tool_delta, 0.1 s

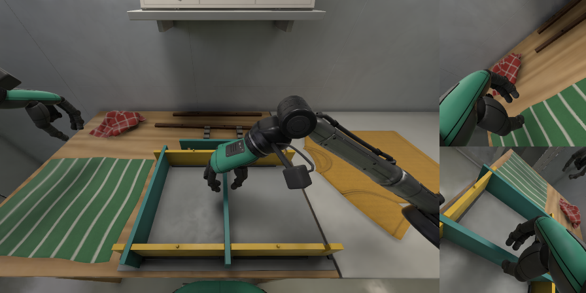R 15 328 189, -1 100 -1, -100 -1 4, 25, tips 15 27 125, 24 67 126, 6 67 125, -10 39 64, -22 40 59. L -404 250 309, 0 100 0, -1 0 -100, 30, tips 15 -24 125, 24 -69 125, 6 -69 126, -10 -40 66, -21 -39 59. Base. Head 0 31. Camera 1200, 0 71 70, 100 0 0

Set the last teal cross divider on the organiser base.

R492501462500500504501t500500499i500500499m500499500r500501501l501499501 L500500500500500500499t500501500r500500500l500500500 B500500500 E500499
